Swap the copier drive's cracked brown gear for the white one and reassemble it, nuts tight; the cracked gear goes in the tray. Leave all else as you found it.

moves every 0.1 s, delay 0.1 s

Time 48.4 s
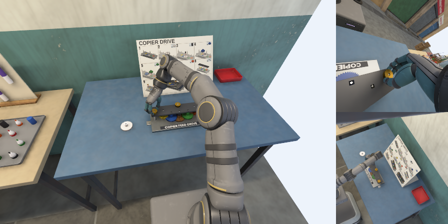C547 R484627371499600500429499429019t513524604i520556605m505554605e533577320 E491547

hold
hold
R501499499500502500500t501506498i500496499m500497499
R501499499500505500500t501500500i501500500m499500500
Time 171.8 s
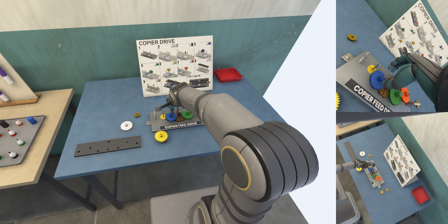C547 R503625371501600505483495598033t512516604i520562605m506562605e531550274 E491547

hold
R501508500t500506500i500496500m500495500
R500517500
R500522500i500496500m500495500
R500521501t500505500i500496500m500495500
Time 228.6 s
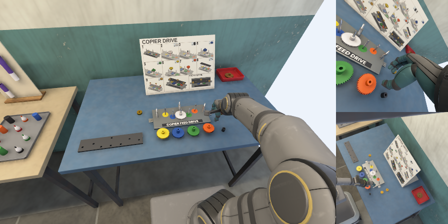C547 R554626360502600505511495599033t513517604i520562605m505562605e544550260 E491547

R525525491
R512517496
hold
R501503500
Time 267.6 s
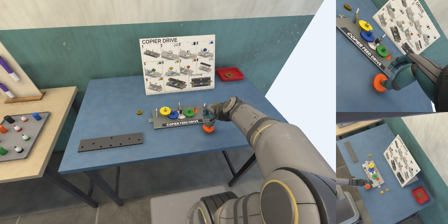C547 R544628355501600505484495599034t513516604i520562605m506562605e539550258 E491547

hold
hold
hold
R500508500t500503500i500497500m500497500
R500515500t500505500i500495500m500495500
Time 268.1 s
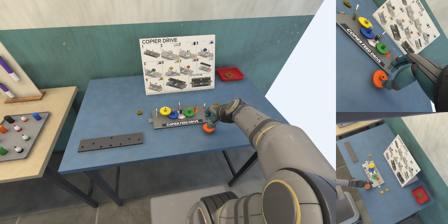C547 R546628355502600505484495599034t513516604i520562605m506562605e539550257 E491547

R500520500499501500500m500495500
R501518501t500504500i500495500m500495500
R501512501t500504500i500495500m500495500
R500507501i500495500m500495500
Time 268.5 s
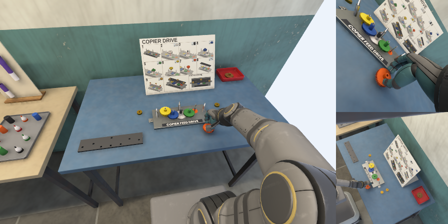C547 R546633355502600504485496599024t513521604i520557605m506557605e540550260 E491547

R500503501t500503500i500495500m500495500
Rt500503500i500495500m500495500
Rt500504500i500495500m500495500
hold
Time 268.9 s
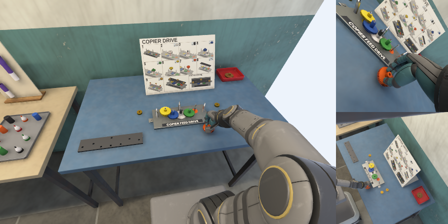C547 R546635355502600504485496599014t513524604i520551605m506551605e540550261 E491547

Rt500504500
R500498501t500502499m500498499
R500488501t500506498i499497499m500496498
R500475502t501510497i498495498m499494497
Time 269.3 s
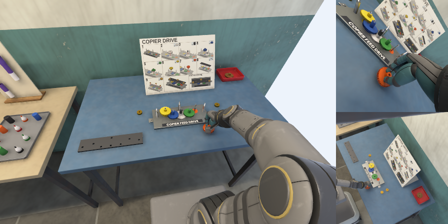C547 R546635355502600504485496599010t513526605i521549606m506549606e540550261 E491547

R497459509
R493450518t500510497i499494498
R486456536
R481469550
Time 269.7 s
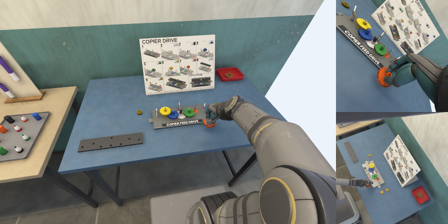C547 R545625357502600504485496599008t513527604i520548605m505547605e538550258 E491547

R476485561
R475495563
R479503553501500500500
R484507540
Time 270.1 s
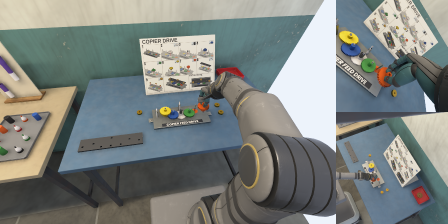C547 R538617374502600504485497599007t513528604i520547605m505547605e535549272 E491547

R491507523
hold
hold
hold
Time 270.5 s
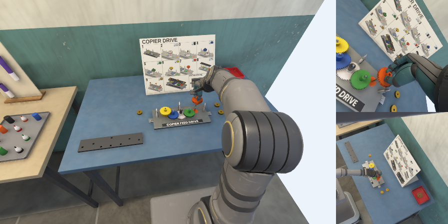C547 R534619385502600504485496599007t513528604i520547605m505547605e533551282 E491547

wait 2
R501500501
R501501502499500502500
R501502502498499505500
R501504502
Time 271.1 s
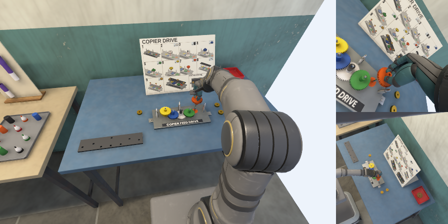C547 R534619385501600504485496599007t513528604i520547605m505547605e533551283 E491547

R501505501
R501506501500500501500t498509497
R500507500
R500507500
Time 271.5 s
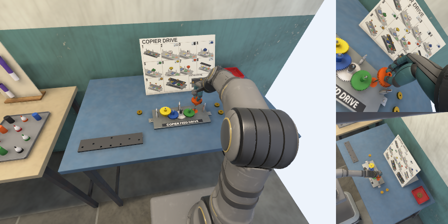C547 R534620385497600503485497599007t513528604i520547605m505547605e533552284 E491547

R500507500
R500507500
R500507501
R501507501
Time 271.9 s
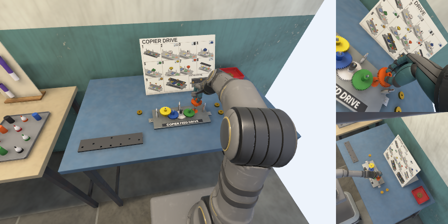C547 R534623385497600503485497599007t512528604i520547605m505547605e533552285 E491547

R501507501
R501507500
R500507500
R500507500
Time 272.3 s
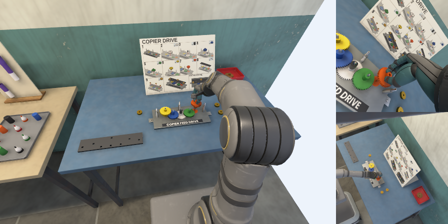C547 R534625385497600503485497599007t512528604i520547605m505547605e533552286 E491547

R500507500
R501507500
R501507500
R501507501
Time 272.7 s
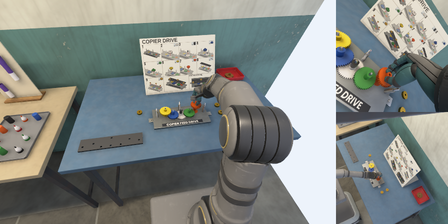C547 R534627385497600503485496599007t512528604i520547605m505547605e533552286 E491547

R500507501
R500507501
R501507500
R501507500t501509497
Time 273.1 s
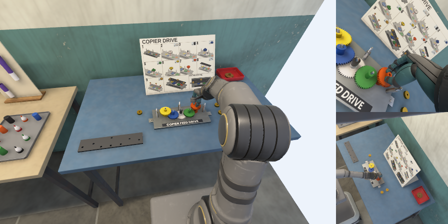C547 R534630385497600503485497599007t512528604i520547605m505547605e533553287 E491547

R501507500
R501506501
hold
R500502500
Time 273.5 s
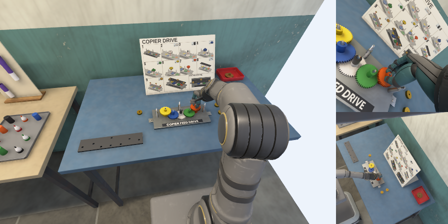C547 R534632385497600503485497599007t513528604i520547605m505547605e533553288 E491547

Rm501497499
hold
hold
R501500501500502500500t500505499i499497499m500498499
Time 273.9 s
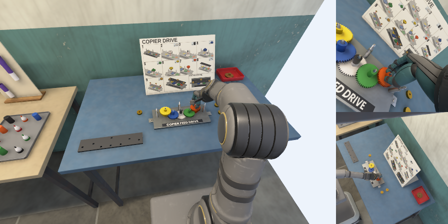C547 R534633385497600503485496599007t513528604i520547605m506547605e533553288 E491547

R501500501500504500500t500501500i500499500m499500500
Rt500499500i500501500m499501500
R500500500t500499500i500502500m499502500
R500499500t500498500i500502500m500502500
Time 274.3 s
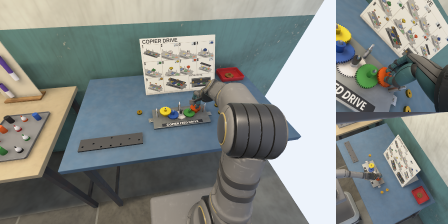C547 R534633385497600503488496599009t513526604i520548606m505548605e533553288 E491547

R500497500t500497500i500503500m500503500
R500487500t500490500i500512500m500511500
R499476500t500486500i500516500m500516500
R490465496t500482500i500519500m500519500
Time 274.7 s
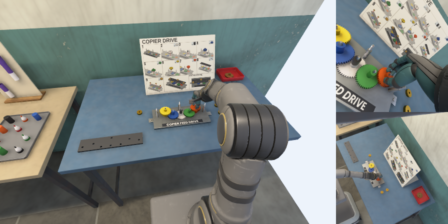C547 R534632385497600503488497599018t513523604i520553605m505552605e533553288 E491547

R478462490t500481501i500518500m500519500
R461471482t500482501i500517500m500517500
R449484476499499499500t500490500
R441497472t500497499
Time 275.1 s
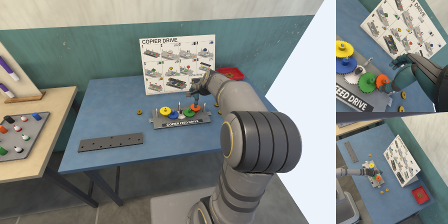C547 R528620383497600503488496599063t513500605i521576606m505576606e532551281 E491547

R438503471
R437505471
R437505471499500500500
R437505471
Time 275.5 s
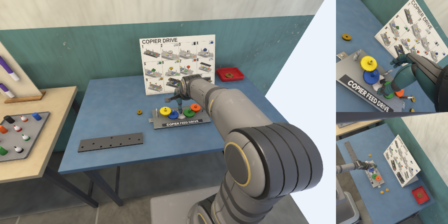C547 R509620373499600503487497599071t513497604i521581606m505581605e532550274 E491547

R438505471499499500500
R438505471499499500500
R438504471
R437503471
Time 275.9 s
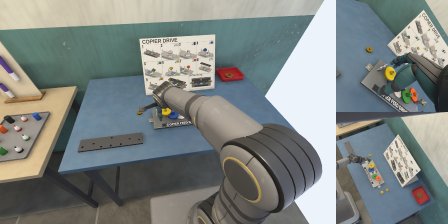C547 R488622364499600502486498599072t513497604i521581606m505581605e531550272 E491547

R437502470499499500500
R437501471
R438501471
R438503471499500500500
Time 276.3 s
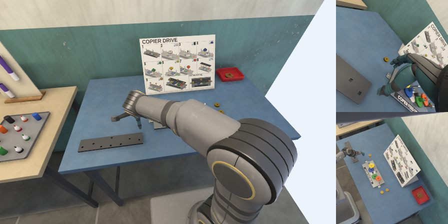C547 R467623354500600501485499599072t513497604i521581606m505581605e526550275 E491547

R439507471
R444518474499499500500
R453529478e466513513
R469534485
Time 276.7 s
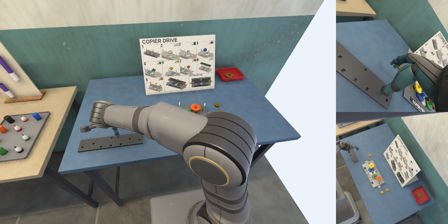C547 R447625344500600500485500599072t513497604i521581606m505581605e517553280 E491547

R483531492
R494521497500500500500
hold
hold
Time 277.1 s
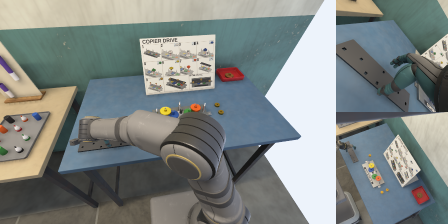C547 R438635340500600500485500599072t513497604i521581606m505581605e510556283 E491547

hold
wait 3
R502499501
hold
hold
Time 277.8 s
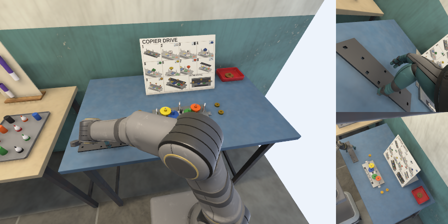C547 R438636340500600500485500599072t513497604i521581606m505581605e509556283 E491547

R501499501
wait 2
R500507500t500502500
R499514499t500506501i499499500m500498500
R499518499t500502500
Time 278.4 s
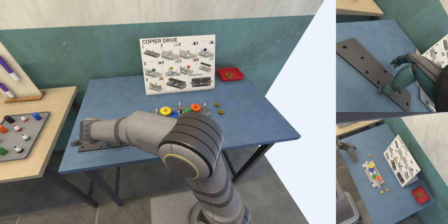C547 R438637340500600500485500599071t513498604i521581606m505581605e509556283 E491547

R500517499t500503500i499500500m500499500
R501512500t500506500i500498500m500497500
R501507500t499500500i500501500m501500500
Rt500498500i500498500m501499500
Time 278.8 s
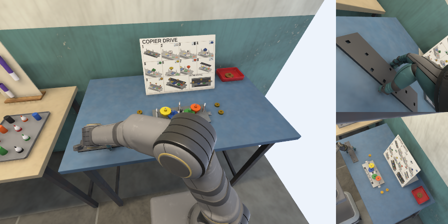C547 R438642340500600500485500599063t513504605i520580606m505579605e507558284 E491547

hold
Rt500498500
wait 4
R500501501
hold
hold
R501501500m500501500
hold
hold
hold
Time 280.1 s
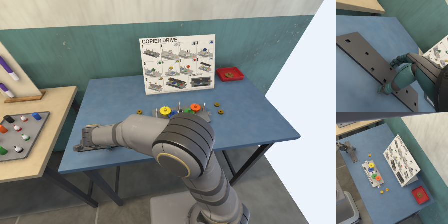C547 R438643340500600500485500599066t513500605i520579606m506579605e506558284 E491547

Rt500505500i500496500m500494500
Rt500510500i500491500m500489500
Rt500502500i500501500m500498500
Rt500508500i500498500m500496500
Rt501513500i500495500m500495500
Rt501516499i500493500m500493499
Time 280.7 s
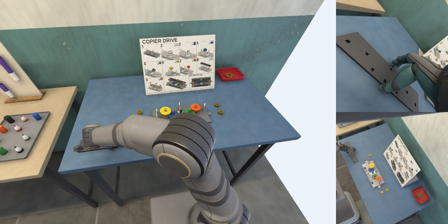C547 R438643340500600500485500599056t513506605i520575606m506574605e506558284 E491547

R501495501t501516499i500492500m500491499
R501484501m500490499
R501467501i499492500
R501449501t500516498
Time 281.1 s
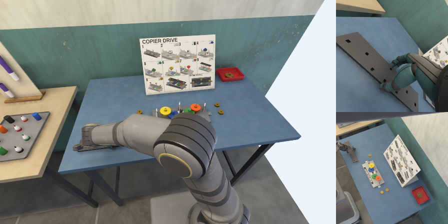C547 R438640340501600500485500599053t513507605i520573606m506573605e507557284 E491547

R504439503
R509436505
R522447512
R538465521
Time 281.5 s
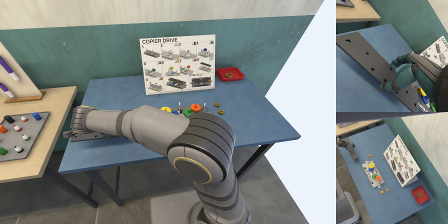C547 R439621341500600500485500599053t513507605i519573606m506573605e513554281 E491547

R552484529
R560497533
R562503534
R563505534
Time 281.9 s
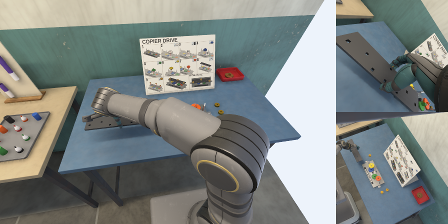C547 R455616349500600500485500599053t513507605i519573606m506573605e521551277 E491547

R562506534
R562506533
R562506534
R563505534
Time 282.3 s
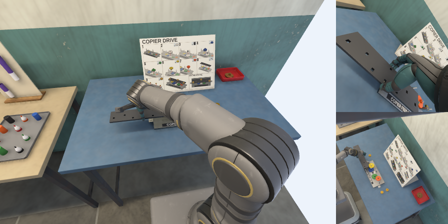C547 R473618359500600500484500599053t513507605i519573606m506573605e527550275 E491547

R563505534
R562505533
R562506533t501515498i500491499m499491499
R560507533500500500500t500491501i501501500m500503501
